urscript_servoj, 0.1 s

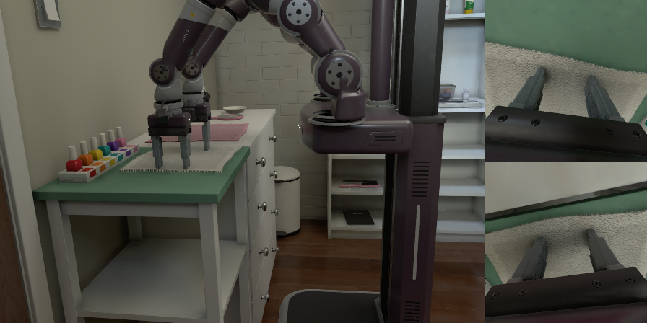R joints -27 42 3 95 0 40 -62, 454 15 815, 0 0 -100, -100 1 0, 60. L joints 3 33 11 103 0 33 -94, 458 209 815, 1 0 -100, 100 -2 1, 59. Torso joints 597. Base. Camera 106 1227 1086, 16 -95 -25, -99 -16 -4
servoj([-0.4781, 0.7416, 0.0513, 1.6576, -0.0066, 0.6912, -1.0753]) # right
rq_move(92) # right
servoj([0.0502, 0.5697, 0.1929, 1.7960, -0.0009, 0.5765, -1.6390]) # left
rq_move(94) # left
set_torso([0.597])
set_base([0.000, 0.000, 0.0000])

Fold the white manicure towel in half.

servoj([-0.4786, 0.7447, 0.0569, 1.6611, -0.0075, 0.6792, -1.0741]) # right
rq_move(106) # right
servoj([0.0516, 0.5754, 0.1961, 1.7946, 0.0003, 0.5688, -1.6327]) # left
rq_move(105) # left
set_torso([0.596])
set_base([0.000, 0.000, -0.0001])
